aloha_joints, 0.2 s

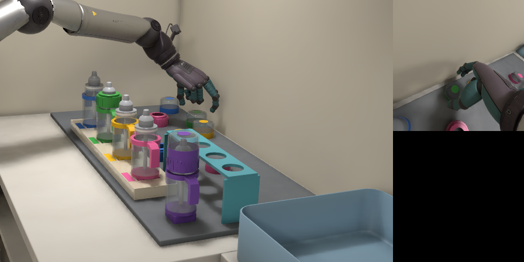R joints -19 69 5 32 -42 54 94, 829 201 876, 26 22 -94, 64 -77 0, 78, tips 15 1 124, 24 93 125, 7 93 125, -10 40 66, -21 39 60. Torso joints 599. Base. Camera 102 -1340 1315, 41 87 -29, 91 -41 4
[-0.330, 1.211, 0.086, 0.565, -0.728, 0.937, 1.648, 0.81, 0.015, 0.001, 0.124, 0.024, 0.093, 0.125, 0.007, 0.093, 0.125, -0.010, 0.040, 0.066, -0.021, 0.039, 0.060, 0.599, 0.000, 0.000, 0.000]

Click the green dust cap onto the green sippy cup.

[-0.333, 1.230, 0.074, 0.580, -0.733, 0.908, 1.673, 0.67, 0.015, 0.008, 0.124, 0.024, 0.085, 0.125, 0.007, 0.088, 0.125, -0.010, 0.041, 0.065, -0.021, 0.039, 0.060, 0.599, 0.000, 0.000, 0.000]
